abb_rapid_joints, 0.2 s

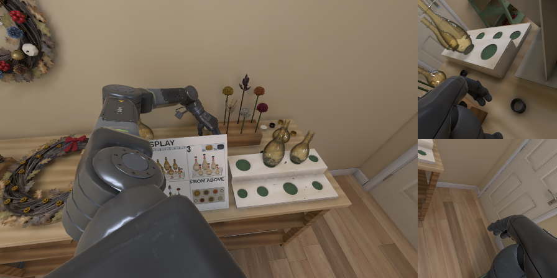R joints -54 65 68 127 83 -70 3, 301 -439 1085, 0 0 -100, 98 20 0, 96, tips 15 -12 123, 21 106 124, 4 106 125, -13 107 122, -28 104 102. L joints 48 74 -69 61 131 -66 -96, 388 529 891, -1 -1 -100, -45 89 0, 54, tips 15 -13 124, 23 -81 126, 7 -81 126, -10 -41 66, -22 -39 60. Torso joints 388. Base. Head 53 46. Camera 39 65 1482, 42 55 -72, 79 -61 0
T_ROB_R: MoveAbsJ [-54.0,65.1,67.6,127.3,82.7,-70.3,3.1], vmax, fine, tool0;
T_ROB_R: g_MoveTo 96.0;
T_ROB_R: Set_thumb [15.1,-12.1,123.1];
T_ROB_R: Set_index [21.1,105.7,124.2];
T_ROB_R: Set_middle [4.0,106.3,125.3];
T_ROB_R: Set_ring [-12.5,106.7,121.6];
T_ROB_R: Set_little [-28.1,104.4,102.2];
T_ROB_L: MoveAbsJ [47.7,74.4,-69.2,60.7,131.2,-65.8,-95.6], vmax, fine, tool0;
T_ROB_L: g_MoveTo 53.7;
T_ROB_L: Set_thumb [14.9,-12.6,124.5];
T_ROB_L: Set_index [23.3,-81.2,125.7];
T_ROB_L: Set_middle [6.5,-81.2,125.6];
T_ROB_L: Set_ring [-10.3,-40.7,66.1];
T_ROB_L: Set_little [-21.6,-39.3,59.8];
Set_torso [388.0];
Set_base [0.0,0.0,0.0];
Set_head [52.6,45.7];

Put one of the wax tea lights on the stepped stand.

T_ROB_R: MoveAbsJ [-54.1,65.1,67.4,127.3,82.7,-70.1,3.1], vmax, fine, tool0;
T_ROB_R: Set_thumb [14.9,-12.0,123.1];
T_ROB_R: Set_index [21.1,105.6,124.3];
T_ROB_R: Set_ring [-12.6,106.7,121.6];
T_ROB_R: Set_little [-28.2,104.3,102.2];
T_ROB_L: MoveAbsJ [49.3,75.1,-72.6,59.7,134.1,-59.8,-90.1], vmax, fine, tool0;
T_ROB_L: g_MoveTo 54.1;
T_ROB_L: Set_thumb [15.0,-12.2,124.5];
T_ROB_L: Set_index [23.3,-81.4,125.7];
T_ROB_L: Set_middle [6.5,-81.2,125.5];
T_ROB_L: Set_ring [-10.3,-40.7,66.2];
T_ROB_L: Set_little [-21.4,-39.3,59.9];
